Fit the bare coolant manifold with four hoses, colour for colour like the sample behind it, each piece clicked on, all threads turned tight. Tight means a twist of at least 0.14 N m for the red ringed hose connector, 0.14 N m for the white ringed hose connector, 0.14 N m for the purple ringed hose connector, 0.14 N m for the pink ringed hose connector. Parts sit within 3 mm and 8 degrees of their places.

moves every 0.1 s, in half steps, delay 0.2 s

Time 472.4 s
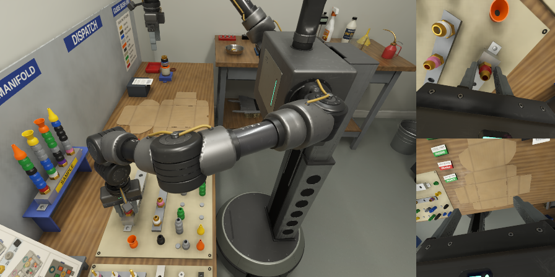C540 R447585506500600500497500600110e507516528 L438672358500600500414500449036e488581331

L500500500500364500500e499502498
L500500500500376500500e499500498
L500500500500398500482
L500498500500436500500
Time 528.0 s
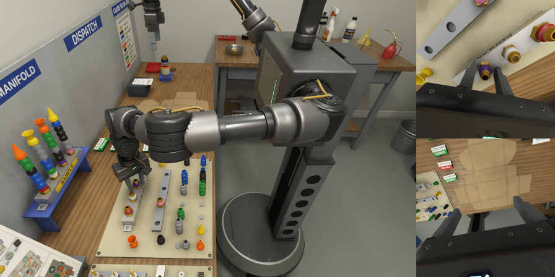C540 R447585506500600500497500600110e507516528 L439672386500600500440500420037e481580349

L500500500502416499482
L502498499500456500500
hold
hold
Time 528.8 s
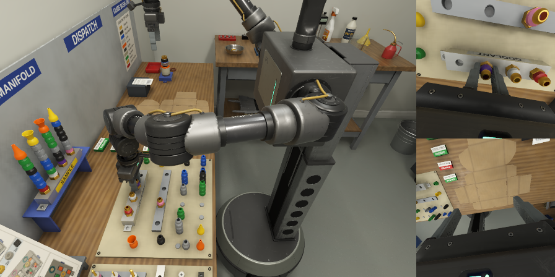C540 R447585506500600500497500600110e507516528 L438672386500600500477500403024e482580348

L502500499500642500500e499468514
L502500499500642500500
L500500497500642500500
L500500497498640501500
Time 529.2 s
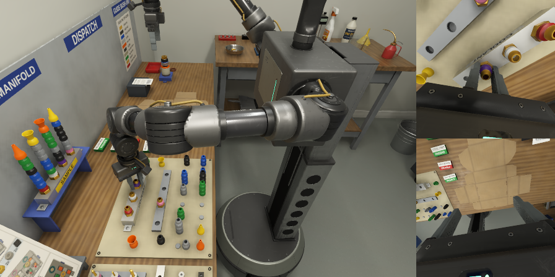C540 R447585506500600500497500600110e507516528 L439672386500600501410500456024e481575351

L500500497498640501500e499488508
L497500497498638501500e500500500
L497500497500640500500e500502497
L497500497500640500500e500500500
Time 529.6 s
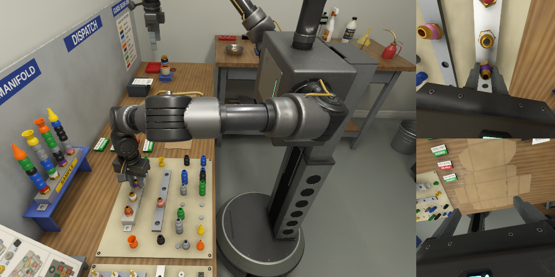C540 R447585506500600500497500600110e507516528 L439672386500600500410500543024e481572352

L497500497498640501500e500500500
L496500498500638503500e500500500
L496500498501638502500e500500500
L496500498501640502500e500500500
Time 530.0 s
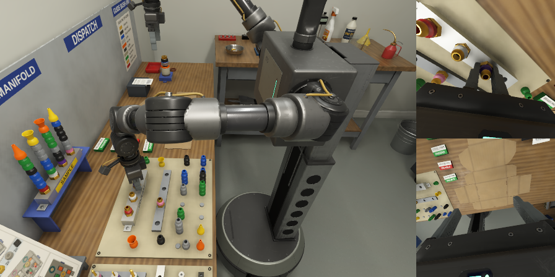C540 R447585506500600500497500600110e507516528 L439672386501600500477500597024e481573352

L496500498501638502500e500500500
L496500501501638502500e500498500
L496500501501638502500e500500500
L496500501501640502500e500500500
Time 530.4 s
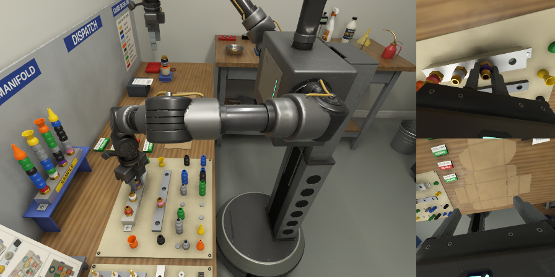C540 R447585506500600500497500600110e507516528 L439672385500600500562500579024e481572352

L497500503500640500500e500500500
L497500503500640500500e500500500
L497500503502630499500
L500500503502614499500
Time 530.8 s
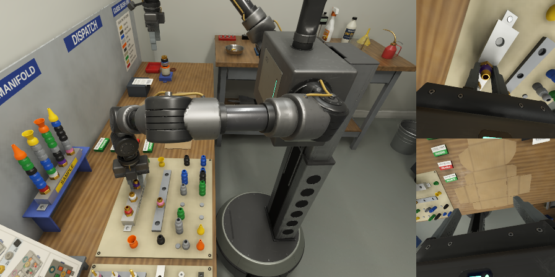C540 R447585505500600500497500600110e507516528 L439672385500600499600500500024e481572352

L500500503502584499500
L500500503500544500500
hold
L500500503500502500500
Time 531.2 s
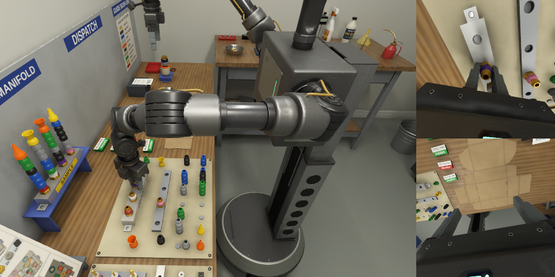C540 R447585506500600500497500600110e507516528 L439673385500600500584500446024e481570354

hold
L500500503500500500513
hold
hold
hold
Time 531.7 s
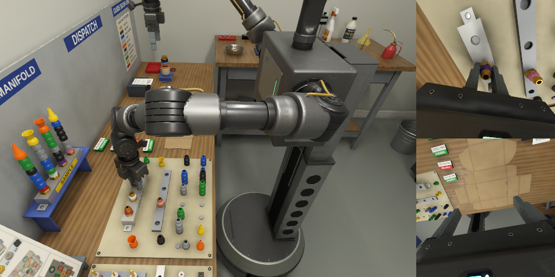C540 R447585505500600500497500600110e507516528 L439673385500600500583500445028e481570354

L502500499500492500500
L502500499500450500500
L502500499500402500500
L500500500500370500500
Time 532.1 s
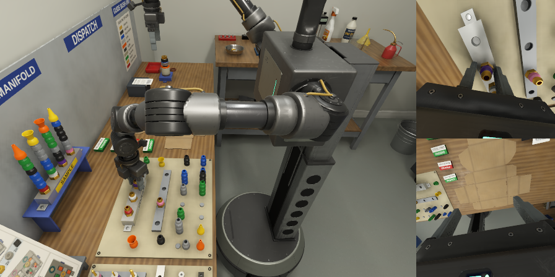C540 R447585506500600500497500600110e507516528 L439673386500600500585500448037e481570353

L499500498500362500500
L500500500500360500500
L500500500500360500500
L500500500500362500500
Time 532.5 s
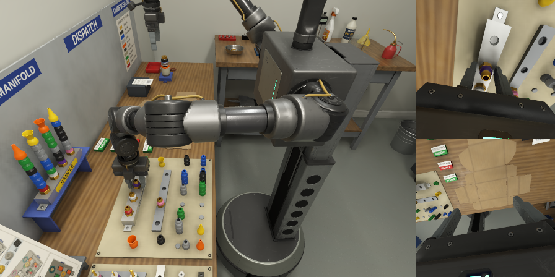C540 R447585506500600500497500600110e507516528 L439673386500600500597500525037e481576350

L501500502500362500500e500520490
L500500500498360501500e499508496
L500500500498360501500e499498498
L500500500500362500500e500498500
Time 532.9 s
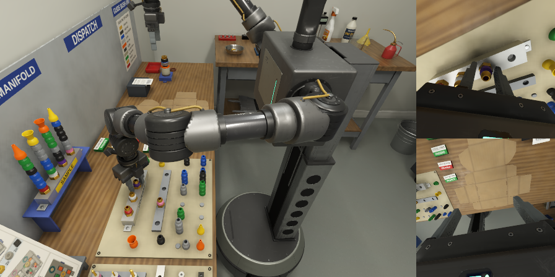C540 R447585506500600500497500600110e507516528 L439673386500600500541500591037e481580349

L500498500500362500500e500500500
L500500500500362500500e499500498
L500500500500368500500
L500498500500412500500
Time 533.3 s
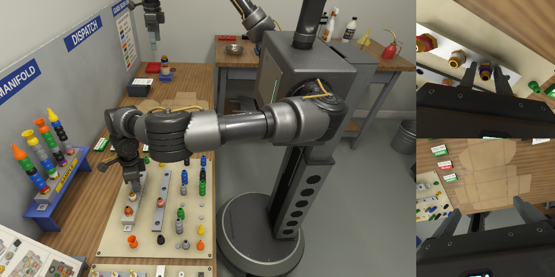C540 R447585506500600500497500600110e507516528 L439673386500600500454500589037e481581349

L500500500500456500482
hold
hold
L503500500
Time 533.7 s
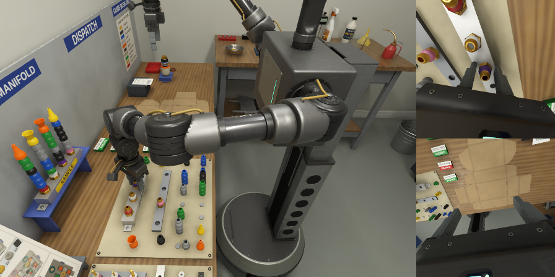C540 R447585506500600500497500600110e507516528 L438673386500600500416500555037e482582348

hold
hold
L501500502500508500492
L498500501500546500500e498482507
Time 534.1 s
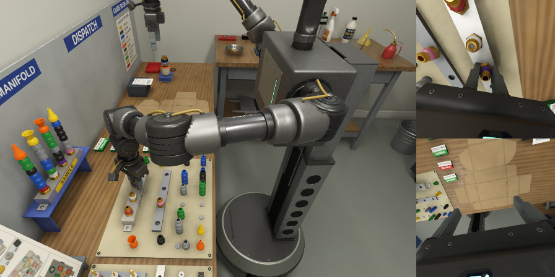C540 R447585505500600500497500600110e507516528 L439673385500600500416500555024e482582348

L498500501500588500500
L501500502500616500500
L500500500500620500500
L500500500500624500500
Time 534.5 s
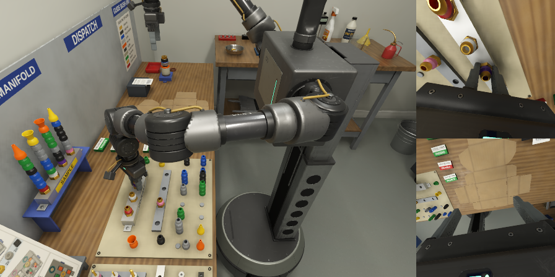C540 R447585505500600500497500600110e507516528 L439673386500600500441500580024e481578350

L500500500500624500500
L500500500500622500500
L500500500500624500500
L500500500500624500500e501484504
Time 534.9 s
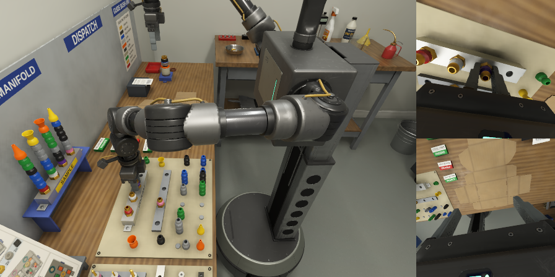C540 R447585506500600500497500600110e507516528 L439673386500600500515500599024e481574351

L500500500500624500500e500500500
L500500500500622500500e500504497
L499500498500622500500e500502497
L499500498500610500500e500500500
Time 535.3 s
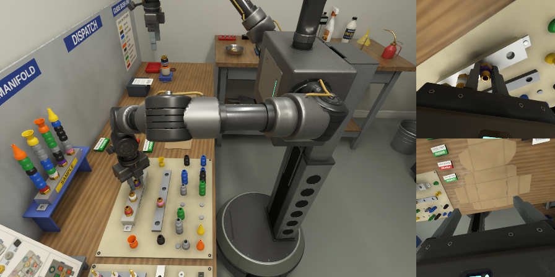C540 R447585506500600500497500600110e507516528 L439673386500600500581500558024e481573352

L499500498500596500500
L499500498500578500500e500500500
L499500498500564500500
L499500498500548500500e501506494
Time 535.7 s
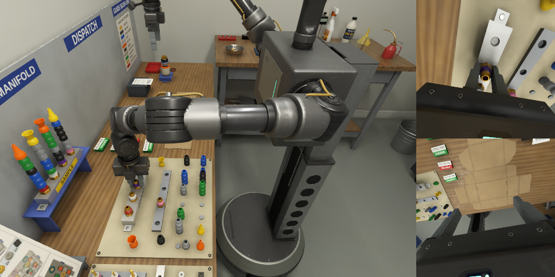C540 R447585506500600500497500600110e507516528 L439673386500600500600500494024e481572352

L499500498500536500500
L499500498500522500500
hold
hold
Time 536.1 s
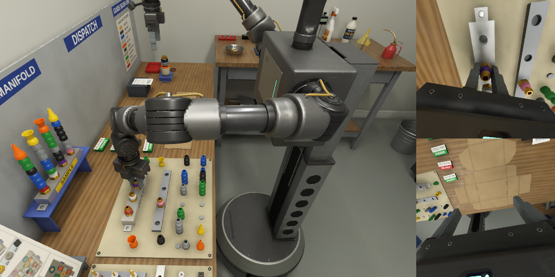C540 R447585506500600500497500600110e507516528 L439673386500600500593500464024e481573352

hold
L499500498500500500512
hold
hold
hold
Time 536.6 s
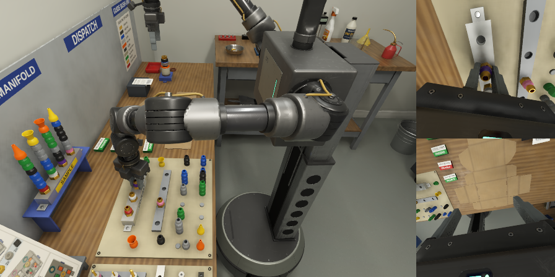C540 R447585506500600500497500600110e507516528 L439673386500600500593500462026e481572352

hold
hold
L500490500
L500472500
L502448499500478500500
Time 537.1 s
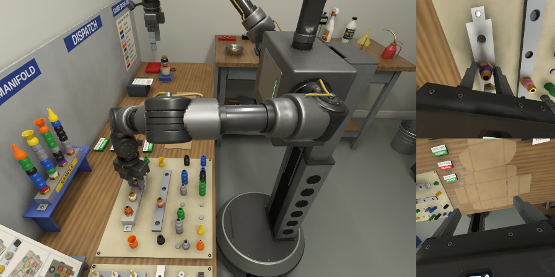C540 R447585506500600500497500600110e507516528 L439673386500600500593500462036e481572352

L507426496500436500500
L523432484500398500504
L548462468500382500500
L570498453500380500500
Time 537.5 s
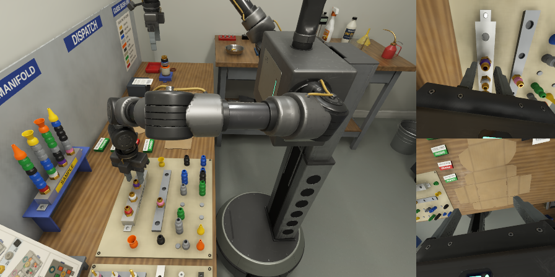C540 R447585506500600500497500600110e507516528 L440661385500600500600500495036e483566348

L579518445499380498500
L574522449500380500500e531524422
L570522455502378499500e532508435
L557518466500378500500e528504446
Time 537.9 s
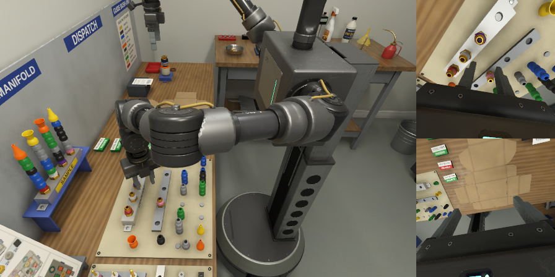C540 R447585505500600500497500600110e507516528 L453662375500600500575500566040e489570332

L541512474502380499500e521512462
L526508484499402498500
L511504491500442500500
hold
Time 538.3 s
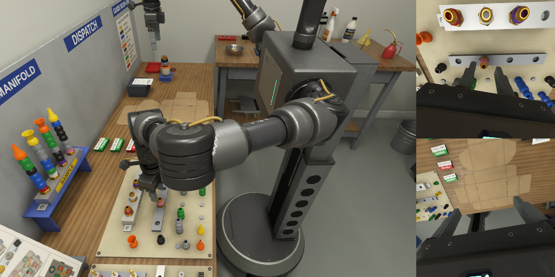C540 R447585506500600500497500600110e507516528 L462665370500600500510500599040e493572323

hold
hold
L501524502
L501548502
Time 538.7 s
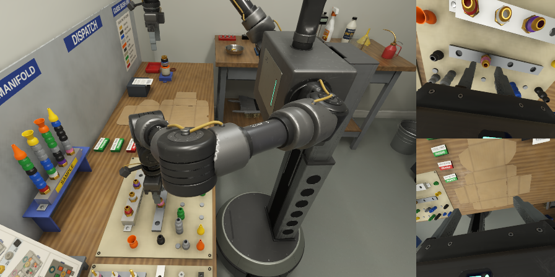C540 R447585506500600500497500600110e507516528 L462665370499600500501500600040e493573323

L500562500
L498554501
L500538500500500500500
L503522500
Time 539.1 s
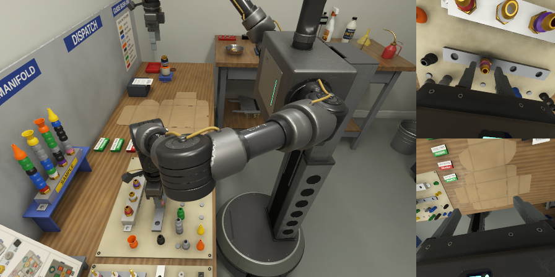C540 R447585505500600500497500600110e507516528 L462675370500600500501500600040e492579324

hold
hold
hold
L500500500500500500479
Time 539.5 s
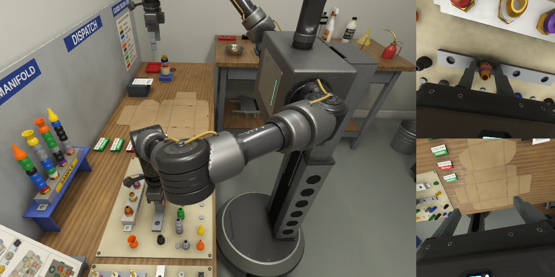C540 R447585506500600500497500600110e507516528 L462677370500600500501500600040e492581324

hold
hold
hold
hold
L500498500500500500492
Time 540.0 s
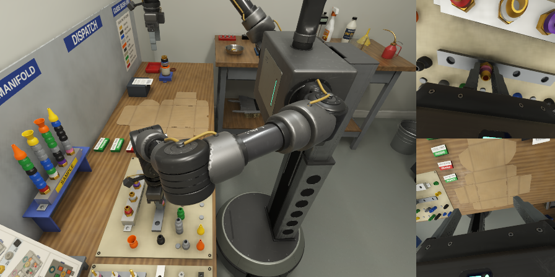C540 R447585506500600500497500600110e507516528 L462677370500600500501500600024e492581324

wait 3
L500488500
L500472500500496500500
L500450500500476500500
L500436503500450500500e504458499
L489434515500416500500e497446513
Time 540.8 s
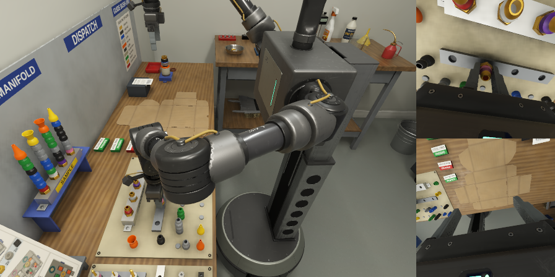C540 R447585506500600500497500600110e507516528 L462673370500600500497500600024e492578323

L476442530500394500500e485444538
L461462548499380498500e475460554
L453480560499378498500e468488565
L448492566500376500500e466498572
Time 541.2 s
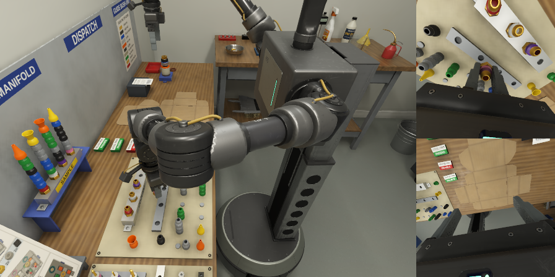C540 R447585505500600500497500600110e507516528 L459662374500600500439500580024e490569329

L448496566500376500500e469500572
L449496563500376500500e472502573
L450496565500376500500e474502579
L450496565498376501500e477508579
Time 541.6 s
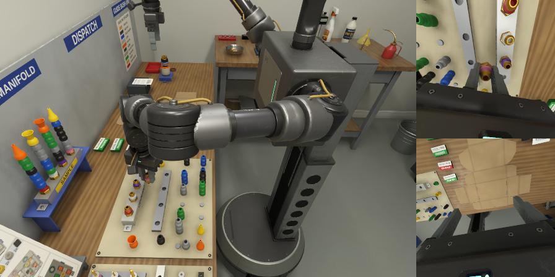C540 R447585506500600500497500600110e507516528 L449661387501600500401501511024e484569343

L452502561498376501500e480510579
L461520548498376501500e484524562
L476534528500376503500e489534537
L491538510501376502500e494534515
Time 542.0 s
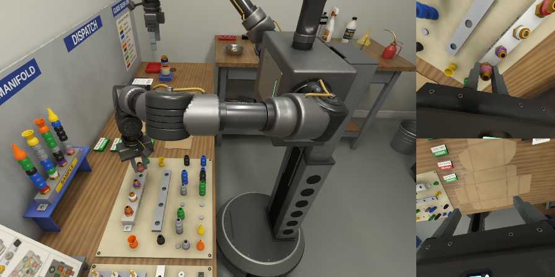C540 R447585506500600500497500600110e507516528 L440662398501600500423500436024e480571357

L497526503501384502500e497530500
L502514499500422500500e499518498
L503504500500462500500e500510500
L500500500
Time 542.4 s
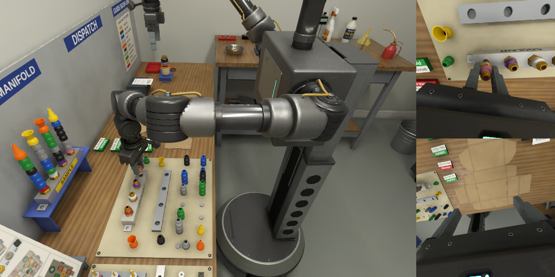C540 R447585505500600500497500600110e507516528 L439667399500600500484500401024e479577359

hold
hold
hold
L502514499
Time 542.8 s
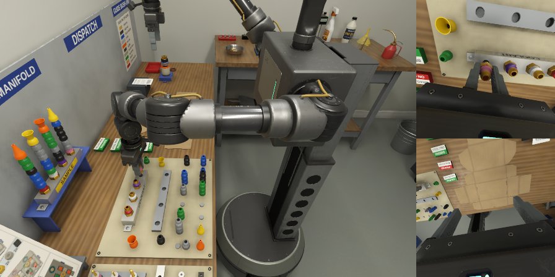C540 R447585506500600500497500600110e507516528 L439668399500600500488500401024e480577359

L503526500
L503528500
L501516502500508500500
L500506500500550500500
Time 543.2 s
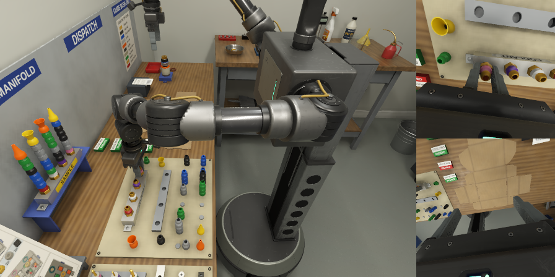C540 R447585506500600500497500600110e507516528 L439671399500600500488500401024e479580359

L500500500500596500500e499478506
L500500500500628500500
L500500500500638500500e500466513
L499500498500638500500
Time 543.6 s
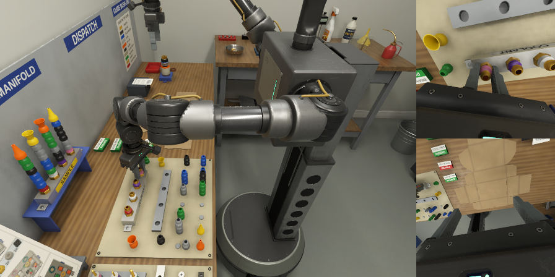C540 R447585506500600500497500600110e507516528 L439672399500600500441500419024e479577361

L499500498500638500500
L499500498500638500500e500484510
L499500498500638500500e501492502
L499500498500638500500e500502500
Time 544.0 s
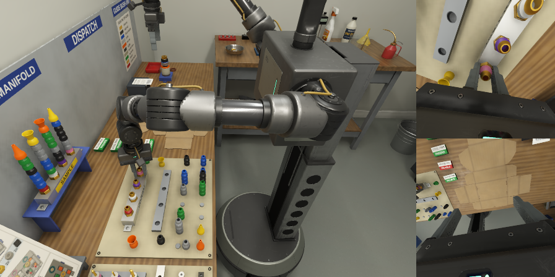C540 R447585506500600500497500600110e507516528 L439672399500600500400500495024e479572363

L499500498500638500500e500502500
L497500500500640500500e500498503
L497500500500640500500e499498506
L497500500500638500500e500500503
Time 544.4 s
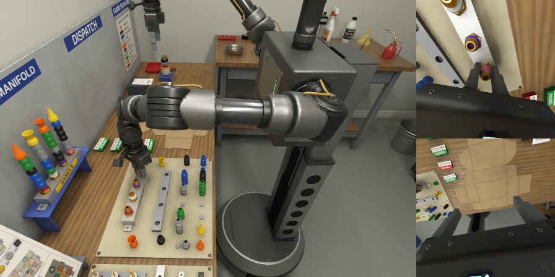C540 R447585506500600500497500600110e507516528 L439672399500600500434500575024e480572363

L497500500500638500500e500500500
L498500501500638500500e500500503
L498500501500640500500e500500503
L498500501500638500500e500500500
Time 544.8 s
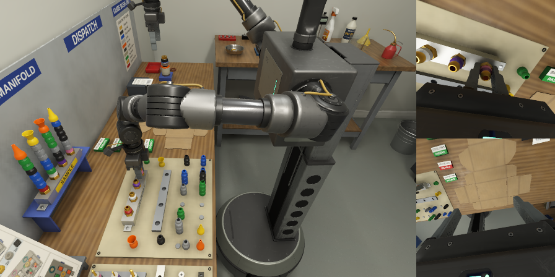C540 R447585506500600500497500600110e507516528 L439672399500600500518500598024e480572363

L498500501500640500500e500500500
L498500501500640500500e500498503
L498500501500640500500e500500503
L498498501500638500500e500500500
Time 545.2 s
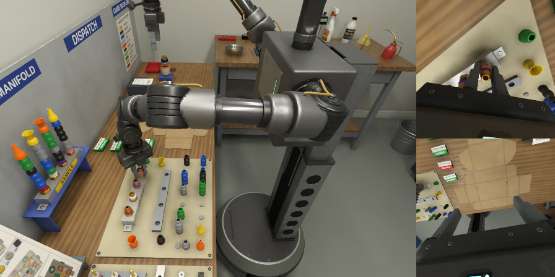C540 R447585505500600500497500600110e507516528 L439672399500600500588500548024e480572363

L500498503500638500500e500500500
L500498503500628500500e500498503
L501498502500614500500
L501498502500574500500
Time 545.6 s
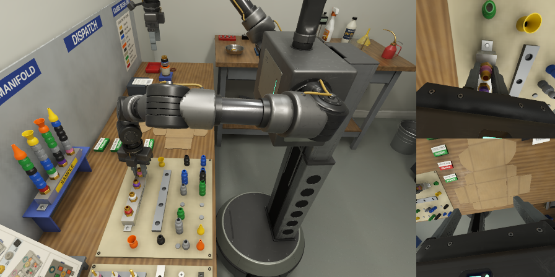C540 R447585505500600500497500600110e507516528 L439672399500600500593500464024e480572363

hold
hold
hold
L501498502500500500512
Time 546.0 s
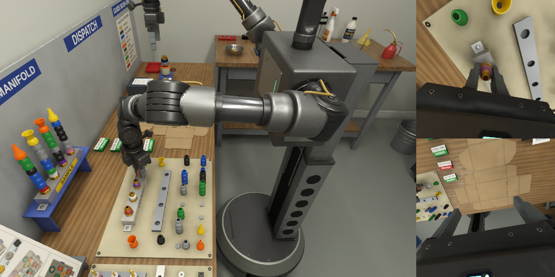C540 R447585505500600500497500600110e507516528 L439672399500600500577500436024e480570364

hold
hold
L500500500
L500500500500492500500
L499502498500450500500
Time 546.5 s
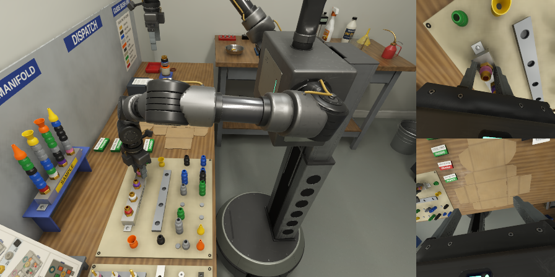C540 R447585506500600500497500600110e507516528 L439672400500600500576500436036e480570364

L499500498500402500500
L500500500500372500500
L500500500500364500500
L500500500500362500500
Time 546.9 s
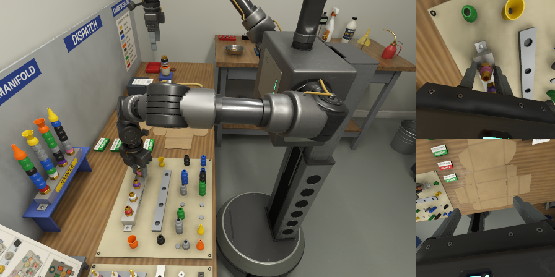C540 R447585506500600500497500600110e507516528 L439672400500600500595500470036e479574362

L500500500500360500500
L500500500500360500500e500526490
L500500497500362500500e501510494
Re502498499 L500500497500362500500e500500500
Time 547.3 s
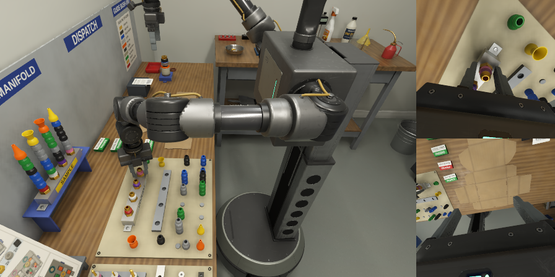C540 R447585506500600500497500600110e507516528 L439672400500600500583500556036e479580360

L500498500500360500500
L501500502500360500500e500506497
L500500500500360500500e500498500
L502500499500362500500e501490502
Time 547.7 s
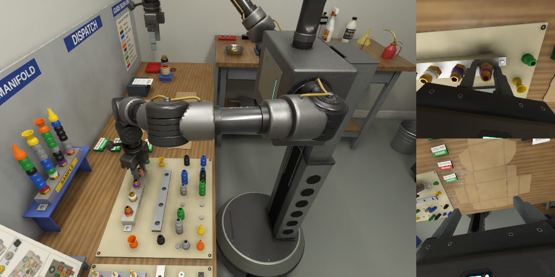C540 R447585506500600500497500600110e507516528 L439672400500600501509499600036e479581359

L500498500500362500500e500498500
L503500500500362500500e501500502
L500500500499360498500e497502503
L500500500500360500500e498500501
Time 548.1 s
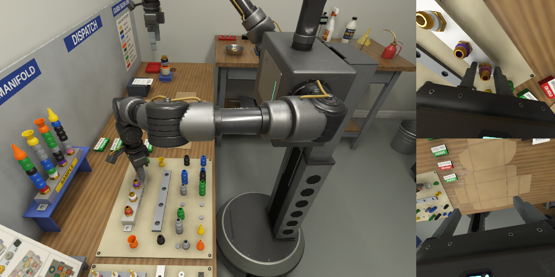C540 R447585506500600500497500600110e507516527 L439672399500600500428499569036e479580359

L501502502500362500500e503502503
L500498500500362500500e500496500
L502500499500362500500e499500498
L500498500500360500500e499500498
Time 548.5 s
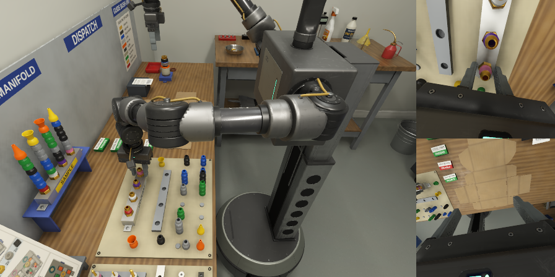C540 R447585506500600500497500600110e507516528 L439672399500600500401500486036e479580360

L500500500500364500500e499504498
L500500500500376500500e500502500
L500498500500398500482
L502500499500436500500
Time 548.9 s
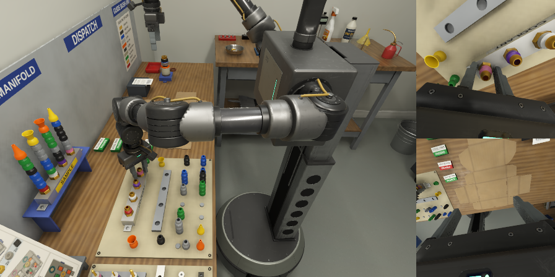C540 R447585506500600500497500600110e507516528 L439672400500600500448500415036e479580360

L500500500500472500500
hold
L500500500500508500500
L500500500500550500500e498482501
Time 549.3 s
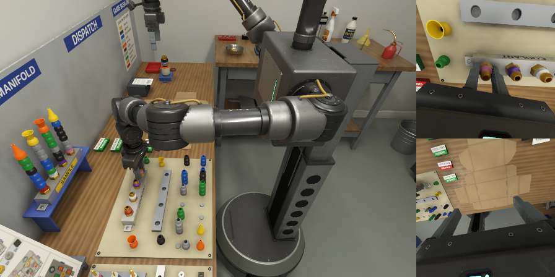C540 R447585506500600500497500600110e507516528 L439672399500600500483500401024e479582359

L500500500500598500492
L500500500500630500500
L500500500500638500500e500466510
L500500500500638500500
